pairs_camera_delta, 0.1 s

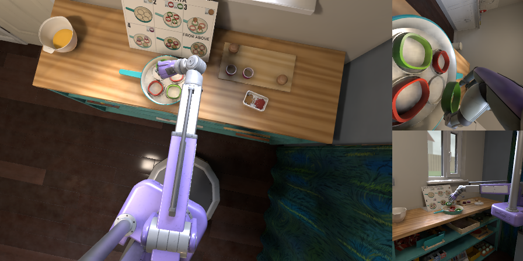R -156 -305 1044, -32 -53 79, -88 48 -3, 37, tips 15 7 122, 16 85 123, 7 33 70, -8 29 65, -17 31 57. Base. Camera 1105, 0 -8 -100

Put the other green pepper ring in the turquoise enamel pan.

position x=-30 y=+2 z=+18 rotation rx=-0.1 ry=-0.8 rz=-3.9 grip=-15 thumb thumb_x=+1 thumb_y=+13 thumb_z=-1 index index_x=+0 index_y=-9 index_z=+1 middle middle_x=+0 middle_y=+0 middle_z=+0 ring ring_x=+0 ring_y=+0 ring_z=-1 little little_x=+1 little_y=+0 little_z=+1
